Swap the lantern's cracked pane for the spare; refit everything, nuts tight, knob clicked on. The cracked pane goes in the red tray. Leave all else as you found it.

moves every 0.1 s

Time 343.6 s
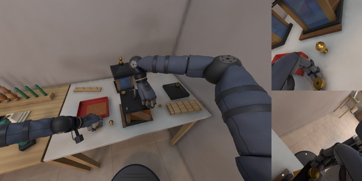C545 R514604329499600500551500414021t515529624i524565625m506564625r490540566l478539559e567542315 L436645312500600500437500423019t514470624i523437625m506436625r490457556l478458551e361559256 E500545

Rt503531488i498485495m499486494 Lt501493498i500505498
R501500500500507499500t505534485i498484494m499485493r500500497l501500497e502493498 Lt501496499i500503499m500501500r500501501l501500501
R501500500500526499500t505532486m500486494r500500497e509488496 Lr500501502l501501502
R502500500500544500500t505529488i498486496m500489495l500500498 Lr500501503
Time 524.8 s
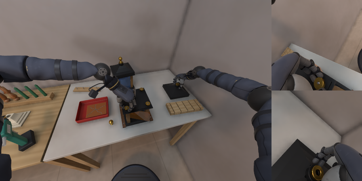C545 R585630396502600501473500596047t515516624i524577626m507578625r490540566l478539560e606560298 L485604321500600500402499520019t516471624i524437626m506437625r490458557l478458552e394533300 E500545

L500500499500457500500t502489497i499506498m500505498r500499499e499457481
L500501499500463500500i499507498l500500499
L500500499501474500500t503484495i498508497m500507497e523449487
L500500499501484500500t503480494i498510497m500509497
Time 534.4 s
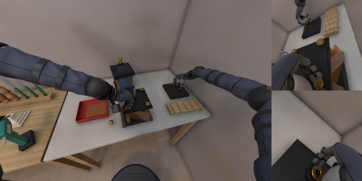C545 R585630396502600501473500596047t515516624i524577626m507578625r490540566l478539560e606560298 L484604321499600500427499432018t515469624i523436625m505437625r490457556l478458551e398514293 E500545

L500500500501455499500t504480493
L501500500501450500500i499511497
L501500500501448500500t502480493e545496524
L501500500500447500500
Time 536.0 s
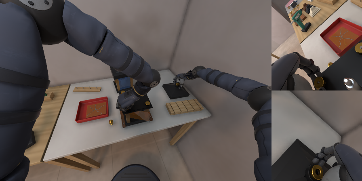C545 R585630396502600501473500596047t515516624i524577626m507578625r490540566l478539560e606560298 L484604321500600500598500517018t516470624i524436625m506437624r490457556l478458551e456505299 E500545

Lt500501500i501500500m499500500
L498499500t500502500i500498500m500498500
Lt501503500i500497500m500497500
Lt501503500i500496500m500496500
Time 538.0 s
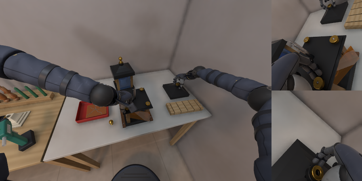C545 R585630396502600501473500596047t515516624i524577626m507578625r490540566l478539560e606560298 L485604321499600500453499411031t515476624i524430625m507430625r490459565l478461559e401520298 E500545

L499500500499541499500
L500499501499536499500
L500499502500530499500
L500499502500525499500e500494496
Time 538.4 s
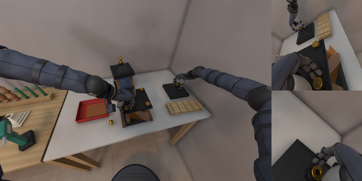C545 R585630396502600501473500596047t515516624i524577626m507578625r490540566l478539560e606560298 L484604321499600500412500452031t515476624i524430625m507430625r490460566l478460560e395516293 E500545

L500499502500523500500e491515502
L500500501500524500500e481535506
L499501500500528500500e481548509
L499500500500534500500
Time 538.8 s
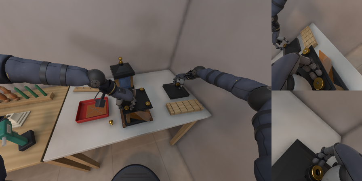C545 R585630396502600501473500596047t515516624i524577626m507578625r490540566l478539560e606560298 L484604321499600500401499488031t515476624i524430625m507430625r490460566l478460560e390528295 E500545

L500500500500538500500
L501500500500544500500
L501501500500549500500e522525522
L500500500500552500500
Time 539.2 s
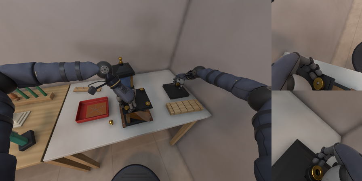C545 R585630396502600501473500596047t515516624i524577626m507578625r490540566l478539560e606560298 L484604321500600500414500552031t515476624i524430625m507430625r490460566l478460560e394543302 E500545

L500500500500553500500e538509524
L501500500500554500500
L501500500500554501500e544503520
L500501500500553501500
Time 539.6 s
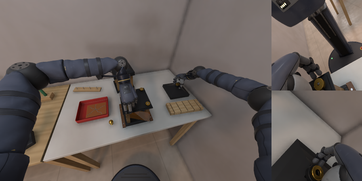C545 R585630396502600501473500596047t515516624i524577626m507578625r490540566l478539560e606560298 L484603321501600500476500597031t515476624i524430625m507430625r490460566l478460560e410546311 E500545

L500501501501553501500t500497500i499502500m500504500e542498513
L500501501501553501500t500495500i499504500m500505500e541494510
L500500500501551501500m500505500e538483506
L500500500501533502500t500499500i500504500m500503500
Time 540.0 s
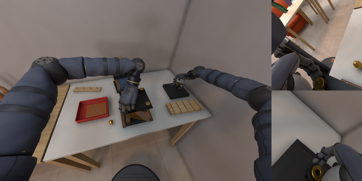C545 R585630396502600501473500596047t515516624i524577626m507578625r490540566l478539560e606560298 L485604321501600499547501588023t515473625i523434625m506435625r490460566l478460560e426544315 E500545

L499499500502513502500t500496499i501500500m500502499
Lt501482494i499506498m499508496r500499498l500500498
Lt503469488i498512496m499513494r500500497
L499500500500498500500t504468487i498513496m499514494l501500497
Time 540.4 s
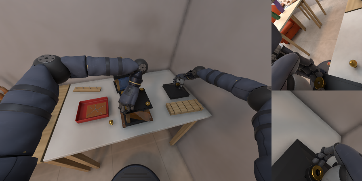C545 R585630396502600501473500596047t515516624i524577626m507578625r490540566l478539560e606560297 L485604321500600500551500586017t514470624i523436624m506438624r490460564l478460558e429542316 E500545

L499500500500481500500t506465484i498515495m500515493r500500497e489499498
L498500499501460500500t506463482i498517494m500516492r500500497l501499498
L497500499501449500500t505467485i498515494m500513494l500500498e466500493
L497500499500446500500t505471488i498512496m499511495r500500497l500500498
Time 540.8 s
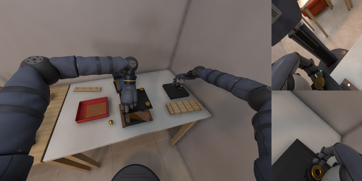C545 R585630396502600501473500596047t515516624i524577626m507578625r490540566l478539560e606560297 L485604321500600500498500600016t513469624i524437624m507439624r491460561l479460555e420543314 E500545

L498500499500446500500t505477491i498508497m499508496l500500498e458497486
L498500499500446500500t506483495i499505499m499505498r500500497l500499498
L498500499500446500500t505488496i499503499m500503499r499499498l500499498e456493479
L498500498500446500500t505489497l500499498
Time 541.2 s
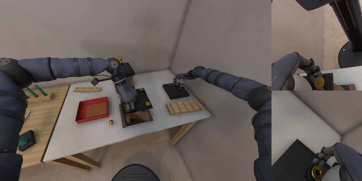C545 R585630396502600501473500596047t515516624i524577626m507578625r490540566l478539560e606560297 L484604322499600500428499569018t514470623i524436625m506438624r490460558l479459552e403541307 E500545

L499500498500446499500t504490497m500503499r500499499e463483474
L499500498500447499500t505484495i499506498m500506497r500499499l500499499
L499500498500453499500t506475491i498511497m499510496r500498499e482469477
L500500497500460499500t506470487i498514495m499513494
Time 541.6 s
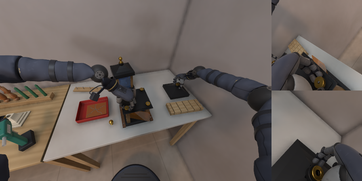C545 R585630396502600501473500596047t515516624i524577626m507578625r490540566l478539560e606560298 L484604322500600500400500505017t515469623i523435624m506438624r490458556l478458551e392532298 E500545

L501500498500464500500t506467486i498516495m499514494
L501500498500473500500i498517494m500514494
L501500497501482500500t506469486m500513495r500499499
L501500498501487500500t506472489i498513496m501510496e521466493
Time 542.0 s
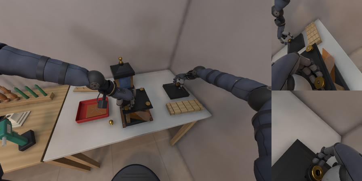C545 R585630396502600501473500596047t515516624i524577626m507578625r490540566l478539560e606560298 L484604322500600500404500472016t514469624i524436624m505440624r490457556l478458551e396516293 E500545

L502500498500488500500t505477492i498510497m501508497e530461492
L501500498500488500500t505482494i499508498m501506498
L501500498500488500500t504486496i499506499m500504499e528471492
L501501497499489500500t504489497i499504499m500502499
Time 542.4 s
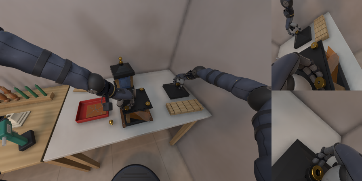C545 R585630396502600501473500596047t515516624i524577626m507578625r490540566l478539560e606560298 L484604322499600501411500454018t514470624i524436625m506439624r490457556l478458551e407502290 E500545

L501501497499489499500t503491498i499503499m500502499
L500501498500489499500t504492498m500501500
L500501498500481500500t505489497i499504499m500503499
L501501498500468501500t505483495i499508498m500506498
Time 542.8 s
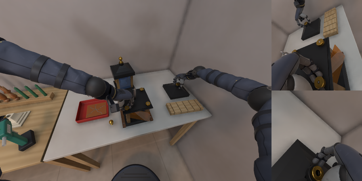C545 R585630396502600501473500596047t515516624i524577626m507578625r490540566l478539560e606560298 L484604322499600500424499434018t515470624i523435625m506438624r490457556l478458551e401509291 E500545

L502500498500459500500t504478493i498511497m500509497
L502500499500453499500t504476491i498513496m500510496e523507519
L502500499500449499500t504477492i498512496
L502500499501447500500t504479493i499511497m500508497e552493520
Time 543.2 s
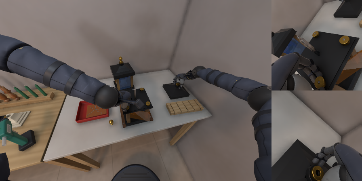C545 R585629396502600501473500596047t515516624i524577626m507578625r490540566l478539560e606560298 L484603321500600500484500401017t515469624i523436625m506439624r490457556l478458551e408514299 E500545

L502501500501446500500t504481494i499510497m500507498
L502500500501446500500t504482494i499509497m500506498
L502500501500446500500t504485495i499506498m500504498e539520520
L502501501500447500500t504488497i499505499m500503499
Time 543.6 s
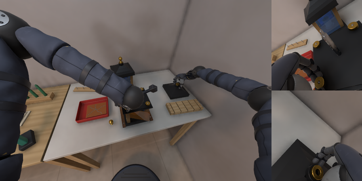C545 R585629396502600501473500596047t515516624i524577626m507578625r490540566l478539560e606560298 L484603321500600500559500419017t515470624i524436625m506439625r490457556l478458551e427516307 E500545

L501501501500447500500t504490497i499504499e532514511
L501500501500447500500t504488497i499506499e530506506
L501501501500448501500t504487496i499506498e527497500
L500501501500456501500i499507498m500504498e539469483
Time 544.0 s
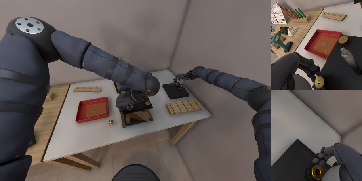C545 R585630396502600501473500596047t515516624i524577626m507578625r490540566l478539560e606560298 L484604321500600499598500480018t515470624i524436625m506439625r490457556l478458551e440519310 E500545

L499501501501464500500e549453469
L499500501501468500500t502487497e547461467
L499499502501477499500t501494499i499503499m500501500e531480479
L499499503501489499500t499500500i500499500m500499500
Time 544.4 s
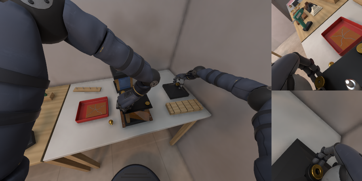C545 R584630396501600501473499596047t515516624i524577626m507578625r490540566l478539560e606560298 L484603321500600500599500517018t516470624i524435625m506439624r490457556l478458551e456504299 E500545

Lt500502500i500499500m500498500
Lt501503500i500497500m500497500
Lt501503500i500496500m500496500
Li500498500
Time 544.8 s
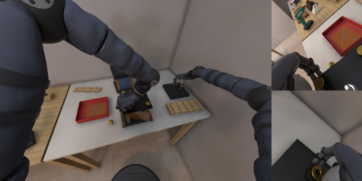C545 R585630396502600501473500596047t515516624i524577626m507578625r490540566l478539560e606560298 L484604321500600500598500519026t515474624i524432625m506435625r490457556l478458551e457504298 E500545

Lt500502500m500497500r500501501l500500501
L499500500500501500500m500497500r500502504l501502503
L499500499500516500500i500499500r500501503l501503504e490504505
L499500499500536501500t500501500m500498500r500502506l500501504e473511514
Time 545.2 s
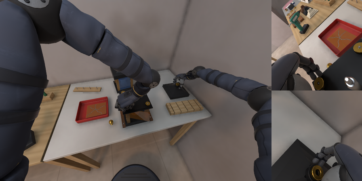C545 R585630396502600501473500596047t515516624i524577626m507578625r490540566l478539560e606560298 L484603321500600500600500503029t515475624i524431625m506431625r490458559l479460554e455504299 E500545

L499500500500549500500r500501504l500500503e463515517
L500500501500552500500r500500504l500500503e460516515
L500500500500553500500r500500502e455523515
L500500500500553500500r500500502l500500502e452523512
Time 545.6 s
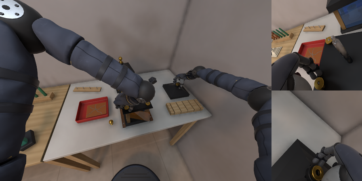C545 R585630396502600501473500596047t515516624i524577626m507578625r490540566l478539560e606560298 L484603321500600499574500432030t515476624i524431625m506430625r490459564l478460558e438512306 E500545

L500500500501552499500r500500502e450520506
L500500500501552499500r500500502
L500500500500552500500
L500500500500553500500l501501501e448503483
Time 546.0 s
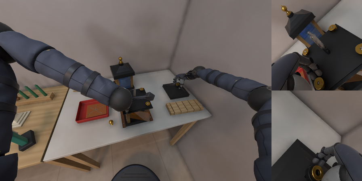C545 R585630396502600501473500596047t515516624i524577626m507578625r490540566l478539560e606560298 L485604321500600500506500400030t515476624i524431625m506430625r490459566l478460559e417518305 E500545

L500500500500553500500
L499500500500552500500e450508478
L499500500500548499500e461504478
L499500500500543499500
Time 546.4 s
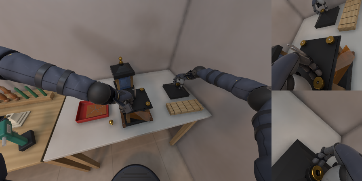C545 R585630396502600501473500596047t515516624i524577626m507578625r490540566l478539560e606560298 L485603321499600500437500422030t515476624i524431625m506430625r490459566l479461560e398520297 E500545

L500500500499538499500
L500500501499532499500e500487491
L500499502500527499500e501491495
L500499502501524500500e492512501
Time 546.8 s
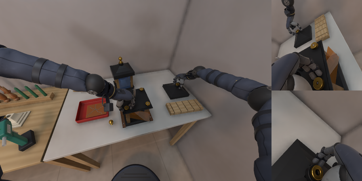C545 R585630396502600501473500596047t515516624i524577626m507578625r490540566l478539560e606560298 L484603321500600500409500458030t515476624i524431625m506430625r490459566l479461560e395516292 E500545

L500500501500524500500e483533506
L499501501500527500500e482546509
L499500501500533500500
L500500500500537500500
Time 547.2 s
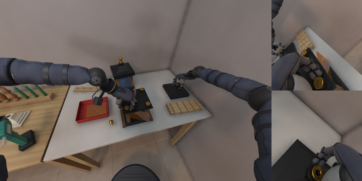C545 R585630396502600501473500596047t515516624i524577626m507578625r490540566l478539560e606560298 L484604321499600500400499492030t515476624i524431625m506430625r490459566l479461560e389532296 E500545

L501500499500543500500
L501500499500549500500e520526521
L500500500500552500500
L500500501500553500500e538512525
